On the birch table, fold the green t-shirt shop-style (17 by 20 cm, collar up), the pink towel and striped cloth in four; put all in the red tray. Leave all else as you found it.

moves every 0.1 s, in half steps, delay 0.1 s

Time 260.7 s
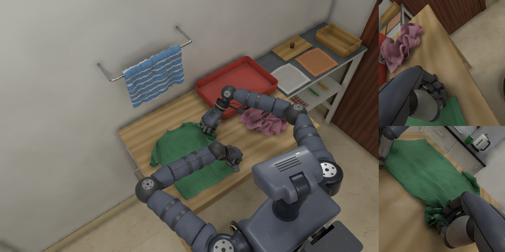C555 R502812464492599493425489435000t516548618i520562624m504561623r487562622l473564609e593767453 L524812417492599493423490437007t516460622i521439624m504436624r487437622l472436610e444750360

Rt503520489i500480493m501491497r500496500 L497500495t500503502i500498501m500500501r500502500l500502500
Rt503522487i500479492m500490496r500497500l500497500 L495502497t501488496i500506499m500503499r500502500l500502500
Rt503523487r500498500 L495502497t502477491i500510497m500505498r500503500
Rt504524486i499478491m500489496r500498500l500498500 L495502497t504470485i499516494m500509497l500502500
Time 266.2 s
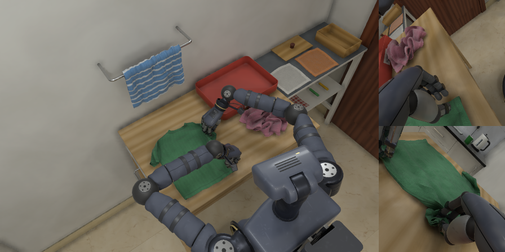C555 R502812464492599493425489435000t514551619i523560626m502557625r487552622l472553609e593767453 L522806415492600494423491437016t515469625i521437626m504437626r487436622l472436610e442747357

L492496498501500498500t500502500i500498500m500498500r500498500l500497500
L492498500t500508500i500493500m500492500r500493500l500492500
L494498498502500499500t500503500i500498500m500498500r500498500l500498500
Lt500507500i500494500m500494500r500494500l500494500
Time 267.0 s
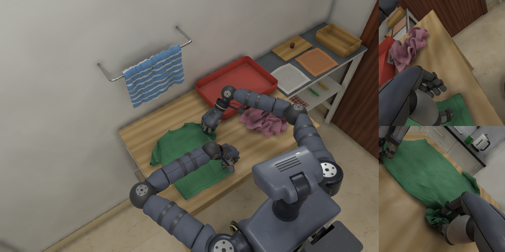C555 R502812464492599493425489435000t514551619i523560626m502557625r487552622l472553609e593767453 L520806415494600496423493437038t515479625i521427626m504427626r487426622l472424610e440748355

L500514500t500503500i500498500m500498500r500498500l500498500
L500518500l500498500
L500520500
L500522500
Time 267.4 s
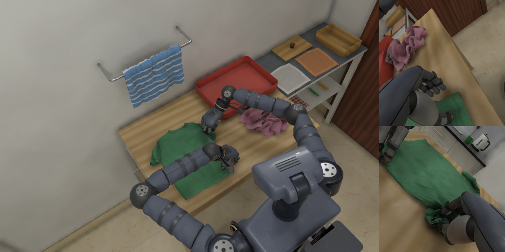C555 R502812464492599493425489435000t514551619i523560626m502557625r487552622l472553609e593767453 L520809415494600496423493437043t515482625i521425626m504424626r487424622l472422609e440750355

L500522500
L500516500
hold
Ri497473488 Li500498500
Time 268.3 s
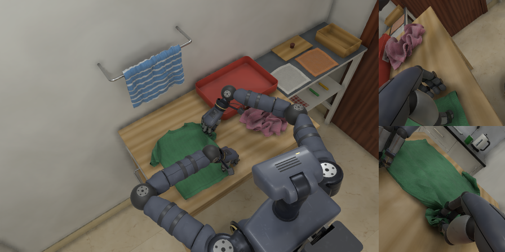C555 R502812464492599493425489435000t514551619i523560626m503557625r487551621l472553609e593767453 L521811415495600496423493437034t515476624i521428625m504426625r487430622l472428609e441752356

L505498503t502472491i499516496m500509498r500503500l500503500
L505506503t499507502i500498501m500501501r501500500l501500500
L503510503t499509504i500496502m500499501r500504500l500504500e503498505
L502510501t499517506i501493503m500499502r500501500l500501500
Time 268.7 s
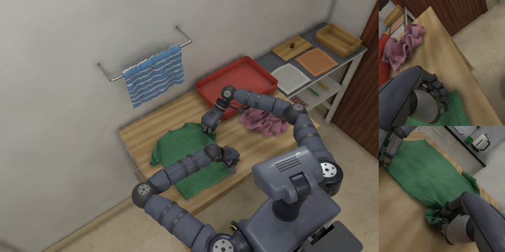C555 R502812464492599493425489435000t514551619i523560626m503557625r487551621l472552609e593767453 L522812416494600496423493437018t515466622i521435624m504432625r488432622l473430609e441752357

L500506500m500501501
Lt500505501i501497501r500499500l500499500
Lt499500500i500499500m500503500r500502500l500502500
Lt500494499i500501500m500501500r500505500l500505500
Lt501486497i500505499m500503499
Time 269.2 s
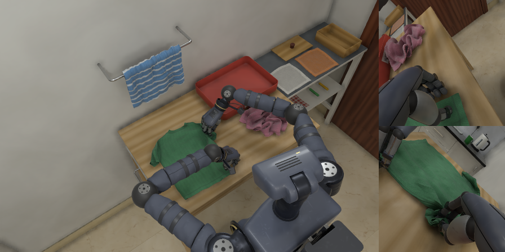C555 R502812464492599493425489435000t514551619i523560626m503557625r487551621l472552609e593767453 L522812416495600496423493437023t515472624i521435625m504434625r487434622l472432609e441751357

Lt503475491i500511497m500505498
Lt504466483i499519493m500509496r500502500l500502500
Lt503475487m500508497r500502500l500502500
Lt503479488i499515494m501506498r500503500l500503500
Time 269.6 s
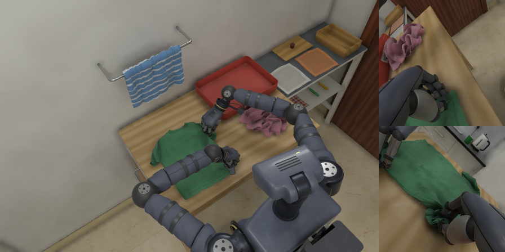C555 R502812464492599493425489435000t514551619i523560626m503557625r487551621l472552609e593767453 L522812416495600496423493437000t516453618i521442623m504441622r487438622l472436609e441752357

Lt504478487i499517493m501505499
Lt504477487i499518493m500505499r500503500l500503500
Lt505477486i499519492
Lt505476486i500520492m500507498r500503500l501502500
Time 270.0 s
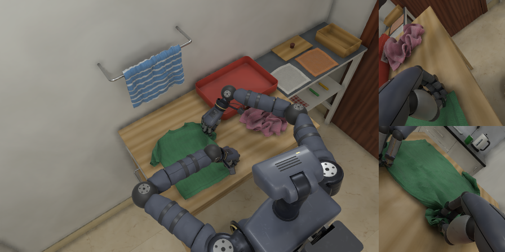C555 R502812464492599493425489435000t514551619i523560626m503557625r487551621l472552609e593767453 L522812416495600496423493437000t515451618i520441624m504443622r487442622l472440609e441752357

Ll501502500
Lt505476485i499521491
Lt503476485i493520492m501507498r500502500l500503500
Lr500502500
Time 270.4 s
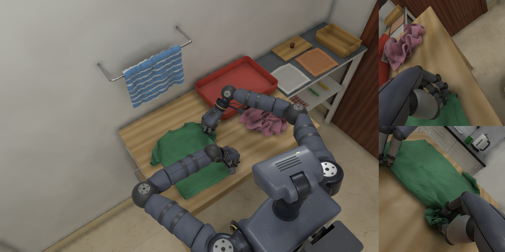C555 R502812464492599493425489435000t514551619i523560626m503557625r487551621l472552609e593767453 L522812416495600496423493437000t517449618i526443624m504445623r487444622l473442609e441751357

Lt503475484m500507497
Lt503475484m500508496r500502500l500502500
hold
Lt504477485m501509496r500502500
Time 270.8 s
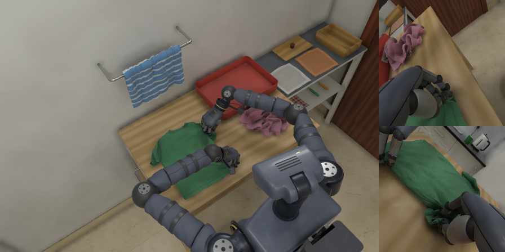C555 R502812464492599493425489435000t514551619i523560626m503557625r487551621l472552609e593767453 L522812416495600496423493437000t516446617i530446624m503444624r487446622l472445609e442751357

Ll500501500
Li490518492
hold
Li491519491m501510496
Re499506502 Li495523489
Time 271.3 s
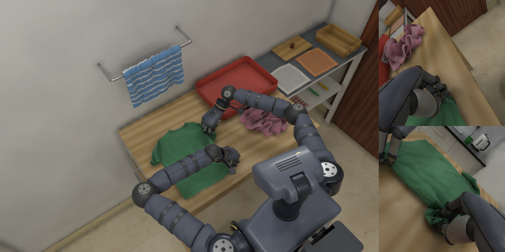C555 R502812464492599493425489435000t514551619i523560626m503557625r487551621l472552609e593767453 L522812416495600496423493437000t515445617i524442626m503443625r487448622l472446609e441751357

R499498504 L498504501500500500500i496524488r500501500l500501500
R500492506500504500500t506527483 L498502499501500498500t505478486m502512495
R499484512500506500500 L498496499503500497500
R500478515500506500500 L498492499503500497500
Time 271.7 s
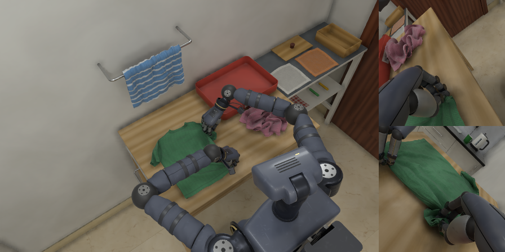C555 R502810466492599493423489437000t514551619i523560626m503558625r487551621l472552609e593767453 L522811416497600497423496437000t515444617i524442626m504442625r487448622l472447609e441753356

R500472516500508500500m502486494r500499500 L501486498505500495500i496525488m501513494
R502470517500510500500 L501482498506500493500
R501468519500510500500i497472487 L500482500506500493500
R501466521500510500500t506527482 L500482500506500493500
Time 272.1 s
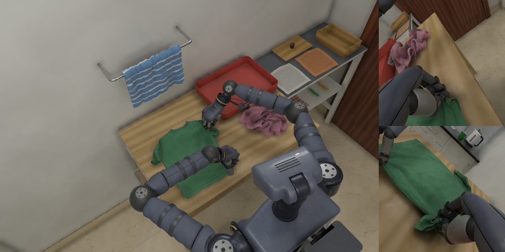C555 R502805469491599494420489441000t514551619i523560626m503558626r487551621l472552609e594764454 L522808416500600501422501437000t514443617i522442626m504442626r487448622l472447609e439753354

R499470518500508500500 L501484498503500495500
R500476515502508501500 L501486498503500495500
R499480512502506501500 L500490500503500495500
R499484510500504500500 L500492500503500497500
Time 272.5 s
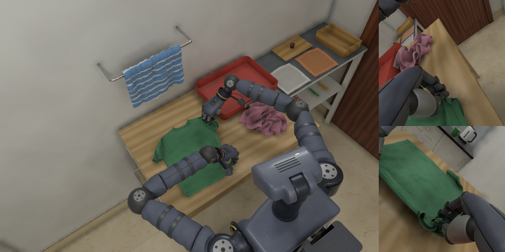C555 R502799472491599495416490446000t514551619i522560626m502558626r487551621l472552609e594761454 L522805416504600504423506437000t514444617i522442626m504442626r487448622l472447609e438753351

R499490504
R499496502500502500500
R502500501 L500500500
hold
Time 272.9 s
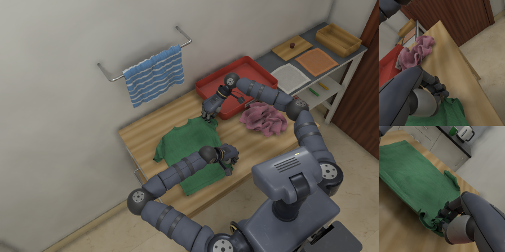C555 R502798473491599495416489447000t514551619i522560626m502558626r487550621l472552609e594761454 L522805416505600504423506437000t514444617i522442626m504442626r487448622l472447609e438753351

hold
hold
R495496497500504500500 L499498498502500499500
R491492494501506498500 L497496497503500497500
R487490493501508498500 L495496497503500495500
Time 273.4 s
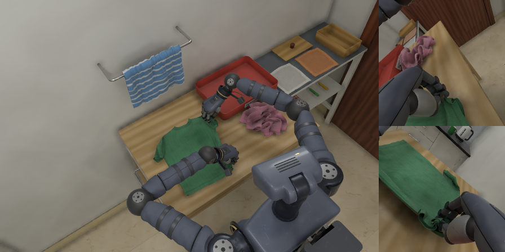C555 R501797472491600495414490450000t514551619i522560626m502558626r487550621l472552609e594760454 L522804416506600505423508437000t514444617i522442626m504442626r487448622l472447609e437754350

R486490490500510500500 L493496494503502495500
R486492490500512500500 L493498494503502497500
R484490490501514498500 L493496496503502495500
R481490487501518498500 L493496494506502493500
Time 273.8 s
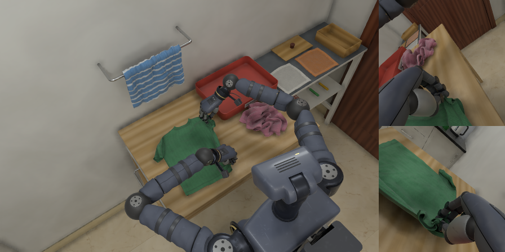C555 R498795471492600496410491457000t514551619i522560626m502558626r487550621l472552609e594759454 L521804415509599508422512438000t514444617i522442626m504442626r487448622l472447609e435755347

R477492484502520499500 L489496493506500493500
R475492483502522499500e504480501 L487498493506502493500
R474492483500524500500 L487498493506502491500
R474496483500528500500 L488500491506502491500
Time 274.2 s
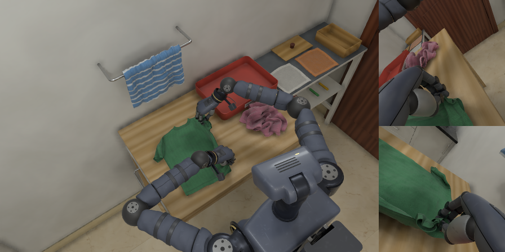C555 R492793467492600498404492474000t514551619i522560626m502558626r487550621l472552609e594756454 L518803414516598513423520440000t514444617i522442626m504442626r487448622l472447609e433758342

R470498482501530498500 L488500491506502491500
R470502482501530498500 L487500493506504491500
R468504481501530498500 L486502492506504491500
R470508482501532498500 L486506492506502491500
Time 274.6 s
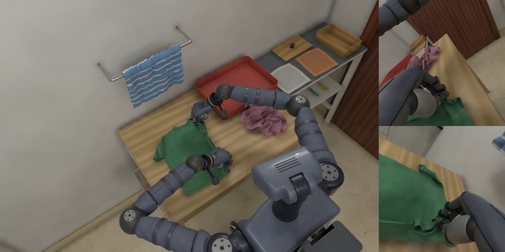C555 R487794464494600500400494493000t514551619i522560626m502558626r487550621l472552609e592752454 L516803412522596516423527443000t514444617i522442626m504442626r487448622l472447609e430762335

R472512482501532498500 L488508491506502491500
R473516485501530498500m502485493e481480495 L489508493506504491500
R475518485498528499500e479480494 L489508493506504491500t507478485
R477516486498524499500e479486494 L491508496504502493500
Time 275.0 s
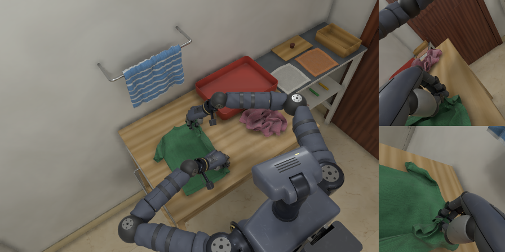C555 R480798460495600501402495517000t514551619i522561626m502558626r487550621l472552609e587748453 L513805411529594520424535446000t514444617i522442626m504442626r487448622l472447609e429767330

R482518489501522498500l500499500 L493508496503502495500
R484514492501520498500 L493508496503502495500
R486514492500518500500 L493508496503502495500
R486514492500516500500 L495506497503502497500
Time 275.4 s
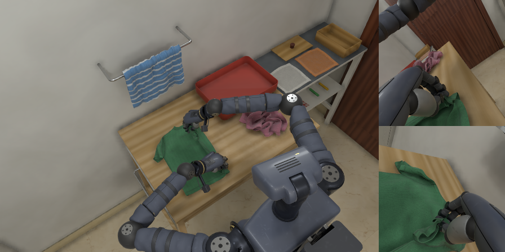C555 R477801458496600501405496531000t514551619i522561626m502558626r487550621l472552609e583747452 L512807410532592522424539448000t514444617i522442626m504442626r487448622l472447609e429770326

R487512493500514500500 L497506497
L499504498501500498500
hold
hold
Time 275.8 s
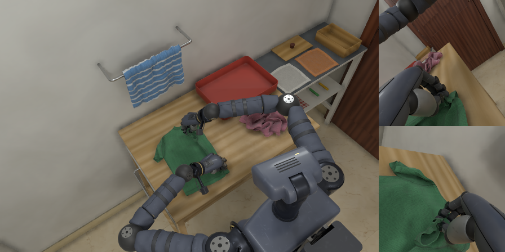C555 R475802458496600502407496535000t514551619i522561626m502558626r487550621l472552609e580747451 L512807410533591523424540449000t514444617i522442626m504442626r487448622l472447609e429771325

hold
hold
R500500500
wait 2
R496506499501494498500
R495510497499488498500 L500504500499500502500
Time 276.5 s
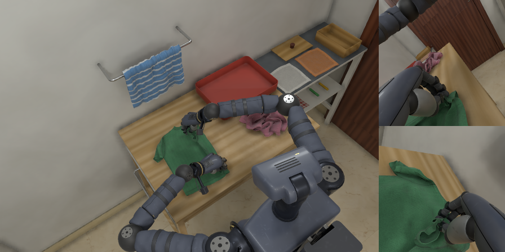C555 R475802458496600502406496535000t514551619i522561626m502558626r487550621l472552609e580748451 L512807410533592523424540448000t514444617i522442626m504442626r487448622l472447609e429771325

R491516496499480496500 L501506502
R488518497499474496500 L501508502497500503500
R489518495499476498500 L502508501497500503500e500490508
R491512496499482498500t507527483 Lt506479486
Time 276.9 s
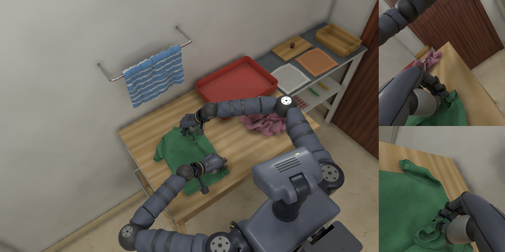C555 R473806457499600501402499520000t514551619i522561626m502558626r487550621l472552609e577752451 L512809410532592522424538448000t514444617i522442626m504442626r487448622l472447609e429770326

R497506497t505519490i498477491m503489495r500501500l500502500 Lt505487492i498520491m501510495r500499500l500498500
Rt503501500i499488496m502495497r500505500l500505500 Lt503505502i499509497m501505498r500496500l500496500
Rt501487505i498496499m502499499r500507500l500507500 L500502500t501518506i498502499m500502499r500494499l500494500
Rt500485505m501499499l500506500 Lt501521507i497501499m500502499l500495500
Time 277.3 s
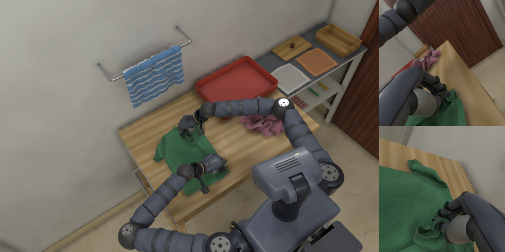C555 R473807456500600500401500514000t515550620i524561627m503558626r487553621l472555609e576753450 L512809410531593521423538448000t514445617i524442626m504441626r487446622l472444609e429770326

Rt500484504i497496498l500504500 L500500500t501523508i497501499r500497500
Rt500487502i499500499m500502500r500504500l500504500 Lt501517504i499497500m500498500r500496500l500496500
Rt500495500i500503499m500503499l500504500 Lt500506501m500497500
Rt500499500i501503501m500503500 Lt500499499
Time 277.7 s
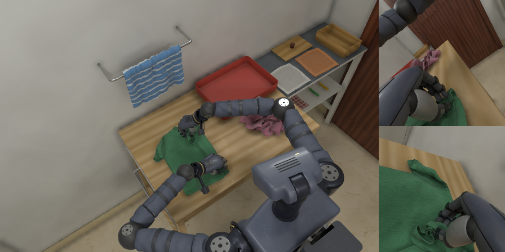C555 R473807456500600500401500514011t515532625i520557625m504558626r487559621l472561609e576753450 L512809410531593521423538448013t515470626i520442625m504442625r487441621l472439609e429770326

Rt500502499i501502500
Rt500499499i500504500m500504500r500504500l500503500 Lt500500499i501496500m500496500r500497500l500497500
Rt500498500l500503500
Ll500497500
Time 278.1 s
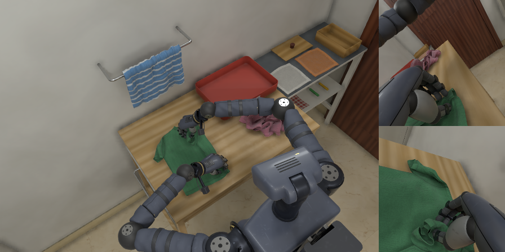C555 R473807456500600500401500514017t515531624i521563625m504563625r487564621l472565609e576753450 L512809410531593521423538448017t515469624i521437625m504437625r487437621l472435609e429770326

Lt500501500i500499500
Rt500497500i500503500m500503500r500503500l500503500 Lt500504500i500497500m500497500r500496500l500496500
hold
hold
hold
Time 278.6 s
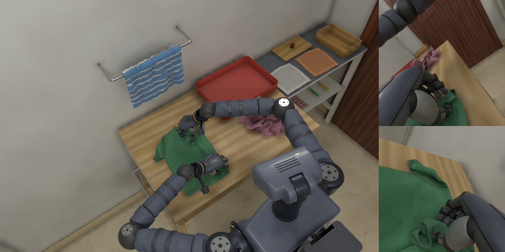C555 R473807456500600500401500514023t515528624i521566625m504566625r487567621l473568609e576753450 L512809410531593521423538448024t515473624i521434625m504434625r487433621l472431609e429770326

R498500499500498500500t500499500i500501500m500501500r501501500l500502500 L500500500499500502500t500501500i500499500m500499500r500499500l500499500
R497500497500494500500 L498500499497500505500
R495500497500490500500t500498500i500502500m500502500r500502500l500502500 L497498497494500509500t500502500i500498500m500498500r500498500l500498500
R493500496500488500500 L495498497493500511500
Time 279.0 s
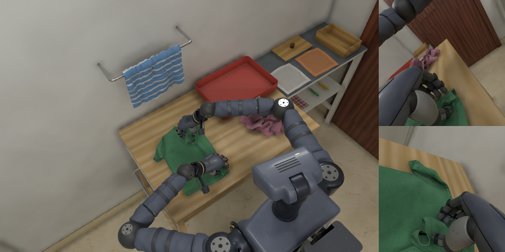C555 R472807456500600500401500510025t514527624i521567625m504567625r488568621l473570609e576753450 L511809410528594519422534447026t515473624i521433625m504433625r487432621l472430609e429768328

R491500494500488500500t501497500i500503500m500503500r500503500l500502500 L493498496493500511500t500503500i500498500m500497500r500498500l500498500
R490498491500488500500m500502500r500502500 L491498496493500511500
R490498491500486500500t500497500i500503500m500503500r500502500l500503500 L491498494491500512500t500503500i500497500m500497500r500498500l501497500
R486500490500484500500t500498500 L487500493491500512500r500498500
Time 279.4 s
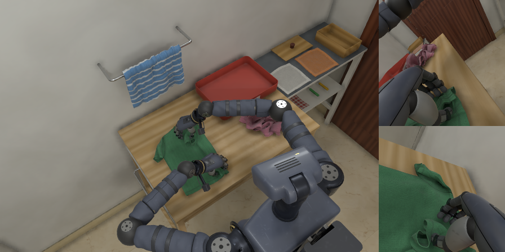C555 R470807454500600500400500501031t515524624i521570625m504570625r487571621l473572609e573755449 L509809408520597514420524445031t515476624i521430625m504430625r487430621l472428609e429764329

R484500490500484500500t500497500i500502500m500502500r500502500l500503500 L484500492493500513500t500502500i500497500m500498500r500497500l500497500
R481500487500484500500t500498500r500502500 L480498489493500513500
R476500481501484498500t500498500i500502500m500502500r500503500l500502500e470500488 L479498486491500510500t500502500i500498500m500498500r500498500l500498500
R472498480501484496500r500502500 L475498485491500510500
